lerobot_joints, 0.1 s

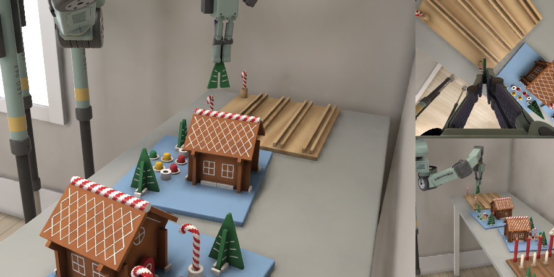R joints 60 112 -68 117 -61 98 22, 607 31 204, 1 0 -100, 66 -75 1, 7. Torso joints 618. Base. Camera 1005 -1017 474, -34 85 -40, 92 39 3
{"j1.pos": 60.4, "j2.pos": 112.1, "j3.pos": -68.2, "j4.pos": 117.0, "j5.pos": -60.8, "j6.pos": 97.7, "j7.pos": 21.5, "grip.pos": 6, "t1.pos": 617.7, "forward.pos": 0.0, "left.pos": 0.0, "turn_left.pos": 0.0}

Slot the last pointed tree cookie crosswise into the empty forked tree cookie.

{"j1.pos": 69.3, "j2.pos": 112.5, "j3.pos": -67.1, "j4.pos": 118.4, "j5.pos": -59.6, "j6.pos": 98.1, "j7.pos": 28.5, "grip.pos": 6, "t1.pos": 617.8, "forward.pos": 0.0, "left.pos": -0.1, "turn_left.pos": 0.0}
